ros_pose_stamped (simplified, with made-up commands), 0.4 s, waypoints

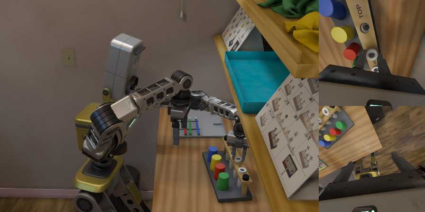R 368 -167 1230, 0 0 -100, 0 -100 0, 110. L 571 119 970, 0 0 -100, 100 -9 0, 32. Base. Camera 633 -1291 1932, -26 85 -46, 96 29 -1
right_pose: {position: {x: 0.3676, y: -0.1667, z: 1.2302}, orientation: {x: -1.000, y: 0.000, z: 0.000, w: 0.000}}
right_gripper: {position: 0.1100}
left_pose: {position: {x: 0.5709, y: 0.1188, z: 0.9696}, orientation: {x: 0.740, y: 0.673, z: 0.000, w: 0.001}}
left_gripper: {position: 0.0318}
base: {forward: 0.0000, left: 0.0000, turn_left: 0.000}

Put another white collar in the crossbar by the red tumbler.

left_pose: {position: {x: 0.5696, y: 0.1195, z: 0.9593}, orientation: {x: 0.739, y: 0.673, z: 0.000, w: 0.001}}
left_gripper: {position: 0.0269}
